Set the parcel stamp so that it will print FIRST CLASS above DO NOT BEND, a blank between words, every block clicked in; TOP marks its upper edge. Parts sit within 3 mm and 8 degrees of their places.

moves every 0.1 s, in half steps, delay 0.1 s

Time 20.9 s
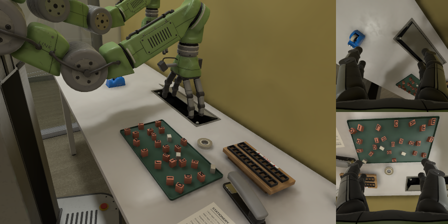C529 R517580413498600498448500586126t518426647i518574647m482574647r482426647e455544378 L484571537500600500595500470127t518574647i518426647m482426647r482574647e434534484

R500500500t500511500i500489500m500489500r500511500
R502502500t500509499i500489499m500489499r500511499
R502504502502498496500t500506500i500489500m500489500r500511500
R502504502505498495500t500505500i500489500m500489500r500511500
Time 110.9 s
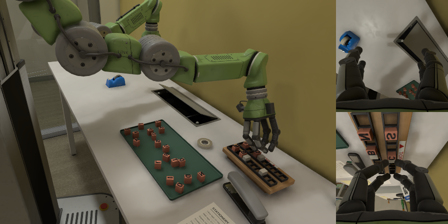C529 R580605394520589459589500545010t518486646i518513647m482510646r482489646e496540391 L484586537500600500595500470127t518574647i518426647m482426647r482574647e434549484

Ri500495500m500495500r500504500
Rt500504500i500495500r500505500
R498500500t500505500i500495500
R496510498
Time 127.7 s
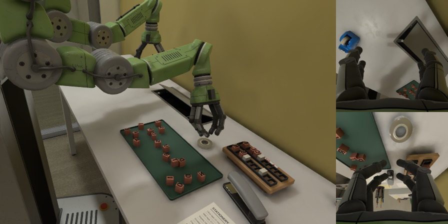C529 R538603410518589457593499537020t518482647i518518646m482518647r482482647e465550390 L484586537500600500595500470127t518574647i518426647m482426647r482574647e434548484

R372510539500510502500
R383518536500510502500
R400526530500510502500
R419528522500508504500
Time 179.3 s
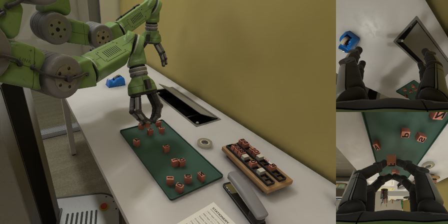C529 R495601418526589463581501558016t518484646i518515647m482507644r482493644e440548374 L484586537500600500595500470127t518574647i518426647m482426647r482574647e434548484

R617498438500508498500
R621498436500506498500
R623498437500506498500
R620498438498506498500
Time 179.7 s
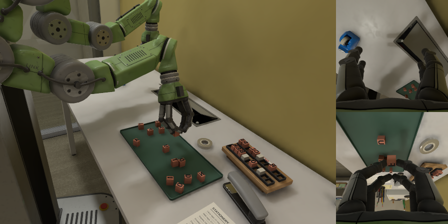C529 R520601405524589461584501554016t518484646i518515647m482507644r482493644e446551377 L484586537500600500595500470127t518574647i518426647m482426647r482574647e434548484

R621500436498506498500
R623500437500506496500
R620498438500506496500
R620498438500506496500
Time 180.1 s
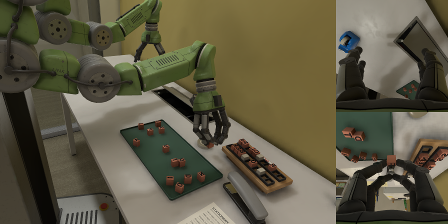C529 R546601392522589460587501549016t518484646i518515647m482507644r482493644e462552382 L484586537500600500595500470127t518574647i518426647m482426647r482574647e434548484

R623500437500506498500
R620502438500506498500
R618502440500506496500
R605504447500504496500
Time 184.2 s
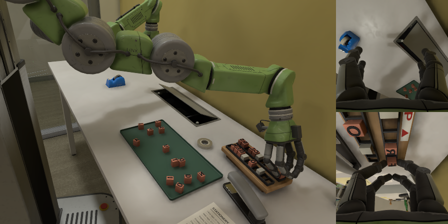C529 R590609371519589458591500542019t518483645i518518647m482508643r482493643e504537382 L484586537500600500595500470127t518574647i518426647m482426647r482574647e434548484

R498494500m500502500r500498500
R496488500m500508502r500492502
R496482500t501500501i500496499m500504503r500496503
R498480498t501502501i500494499m500502503r500498503
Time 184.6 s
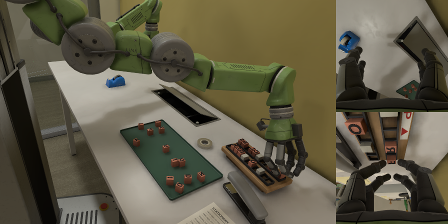C529 R590607371519589458591500542024t518480645i518520647m482512644r482488644e504536382 L484586537500600500595500470127t518574647i518426647m482426647r482574647e434548484

R498480498t500503501i500495500
R498486498t500504501i500496501m500497501r500503501
Rt500505500i500496500m500496500r500504500
Rt500505500i500495500m500495500r500505500
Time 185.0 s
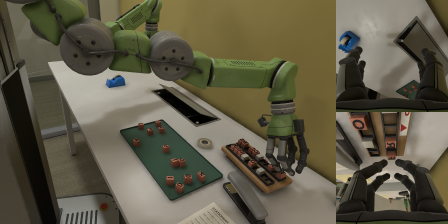C529 R590605371519589458591500542015t518484647i518515647m482512647r482488647e504536382 L484586537500600500595500470127t518574647i518426647m482426647r482574647e434548484

Rt500506500i500494500m500495500r500505500
Rt500505500i500495500m500495500r500505500
Rt500505500i500494500m500495500r500504500
R496502500t500505500i500495500e502488500
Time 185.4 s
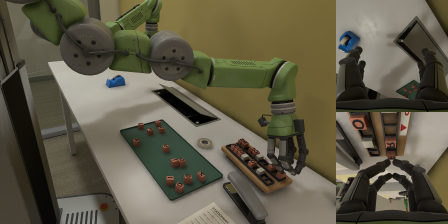C529 R590605371519589458591500541002t518491647i518509647m482507647r482493647e504535382 L484586537500600500595500470127t518574647i518426647m482426647r482574647e434548484

R494510499t500503499i500495498m500495498r500505498
R494520497t500513494i500482490m500480490r500520490
R492526497t500516491i500477486m500475486r500525486
R488532497t500524486i500467478m500465476r500536476
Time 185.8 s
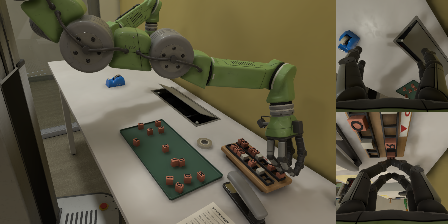C529 R590606371519589458591500541000t518494646i518505646m482505647r482494647e504534382 L484586537500600500595500470127t518574647i518426647m482426647r482574647e434548484

Rt501529481i500460470m500459467r500542467
R490526497
R498506498m500459468r500541468
R502484498
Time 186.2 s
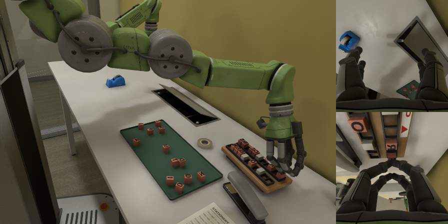C529 R590606371520589458591499541000t518495645i518505645m482504646r482495646e504535382 L484586537500600500595500470127t518574647i518426647m482426647r482574647e434548484

R504480499
R500484500i500461470
hold
hold
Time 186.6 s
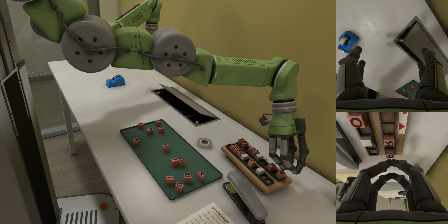C529 R591604371519589458591500542000t519495645i518504645m482504646r482495646e504533382 L485586537500600500595500470127t518574647i518426647m482426647r482574647e434548484

hold
hold
R500500498
Rt500522486i500468478m500466476r500534476
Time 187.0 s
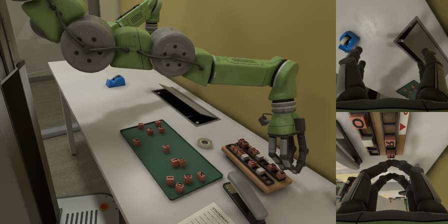C529 R591604371519589458591500542000t519495645i518504645m482504646r482495646e504533382 L484586537500600500595500470127t518574647i518426647m482426647r482574647e434548484

Rt500515491i500476486m500474484r500526484
Rt500508495i500485492m500484491r500516491
Rt500501498i500496498m500494496r500506496
Rt500500499i500499499m500497498r500503498
R494500499500502500500t500499499i500501499m500499498r500501498
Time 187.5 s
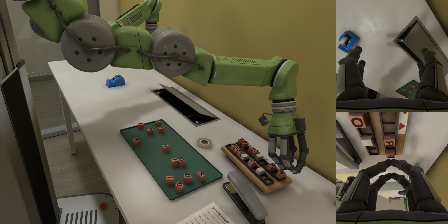C529 R591604371519589458591500542000t518493646i518504645m482505646r482494646e504533382 L484586537500600500595500470127t518574647i518426647m482426647r482574647e434548484

R488498499500508500500t500494501i500507501m500505500r500495500
R474498499500520500500t500489500i500513501m500513500r500487500
R458498499500532498500t500489501i500514502m500515501r500486501
R438500498500546500500m500511501
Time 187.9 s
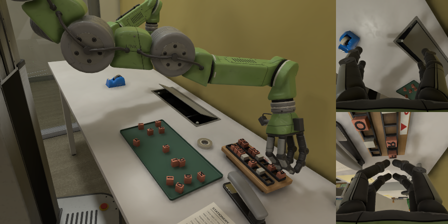C529 R588604371516589457594500535008t518487646i518511646m482510646r482489646e504533382 L484586537500600500595500470127t518574647i518426647m482426647r482574647e434548484

R421500500500560500500i500504500m500504500r500496500
R407498501500574500500t500500501
R393500501500584502500t500501500m500499500r500501500
R387498502500590502500i500499500
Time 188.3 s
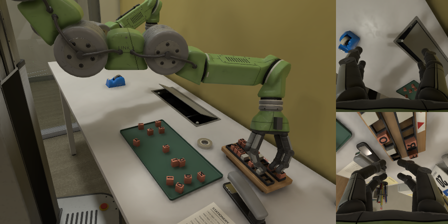C529 R573604371498589454600499494024t518480646i518520647m482520646r482480646e500532383 L484586537500600500595500470127t518574647i518426647m482426647r482574647e434548484

R383498502500592502500m500499500r500501500
R385500502500592502500
R387504504500592502500m500499500r500501500
R393508505502588502500t500501500
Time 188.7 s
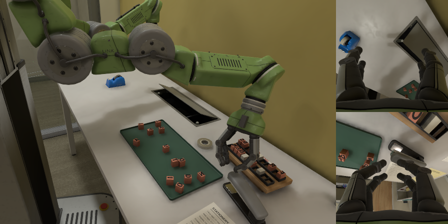C529 R548604372471589465576499435022t518481646i518519647m482519647r482481647e492532379 L484586537500600500595500470127t518574647i518426647m482426647r482574647e434548484

R401516504502582502500i500499500m500499500r500501500
R417524504501570504500
R433528504501558504500
R451524502500542502500
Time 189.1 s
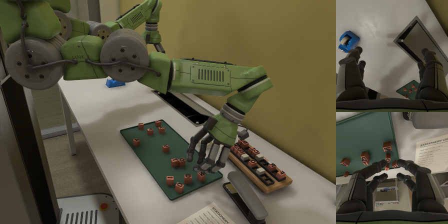C529 R527607373456589487528500404020t518482646i518518647m482519646r482481647e480535373 L484586537500600500595500470127t518574647i518426647m482426647r482574647e434548484

R468518500500526502500
R482512502500514500500
hold
hold
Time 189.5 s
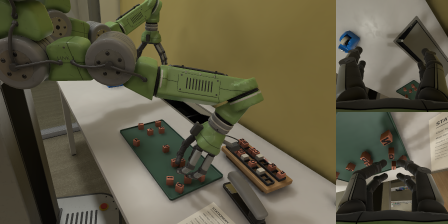C529 R520611374454589497506500400020t518482646i518518647m482518646r482482647e474536371 L484586537500600500595500470127t518574647i518426647m482426647r482574647e434548484

hold
hold
R498512498e502518500 Le502498500
R498524498
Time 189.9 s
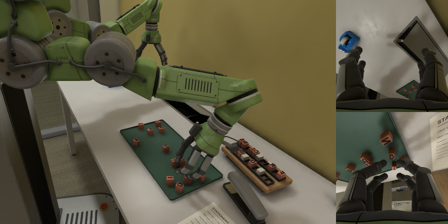C529 R520612374454589497506500400020t518482646i518518647m482518646r482482647e474536371 L484586537500600500595500470127t518574647i518426647m482426647r482574647e434548484

R496528498
R498520500500500500500t500502500i500497500m500498500r500503500
R498512500t500504500i500495500m500495500r500505500
R498504500t500504500i500495500r500505500
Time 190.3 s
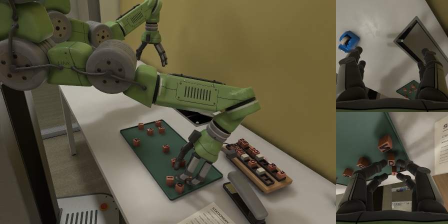C529 R520617374454589497506500400018t518483646i518517647m482518646r482483647e474540371 L484586537500600500595500470127t518574647i518426647m482426647r482574647e434548484

Rt500504500i500495500m500495500r500505500
R498500500t500501500i500498499m500498499r500502499
Rt500504498i500493497m500494497r500506497
Rt500506497i500490495m500492496r500508496
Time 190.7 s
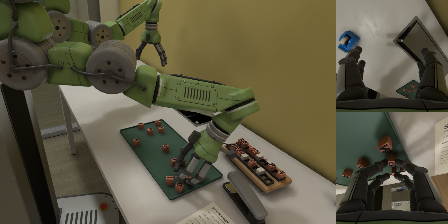C529 R520617374454589497506500400012t518486647i518513647m482512646r482488646e475540371 L484586537500600500595500470127t518574647i518426647m482426647r482574647e434548484

Ri500491496
R498492498t500506498i500491497m500495499r500505499
R498482498e500496500
R498472500e498496500
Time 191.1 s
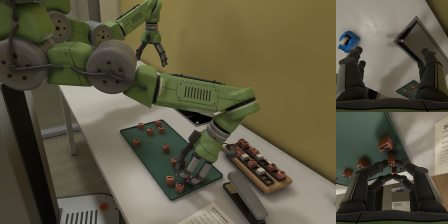C529 R520616374454589497506500400010t518486646i518512646m482507644r482493644e475540371 L484586537500600500595500470127t518574647i518426647m482426647r482574647e434548484

R498462500500498500500e496494500
R502450498500492498500e496492501
R506444497500482496500e496490503
R517452494501466494500e501492508
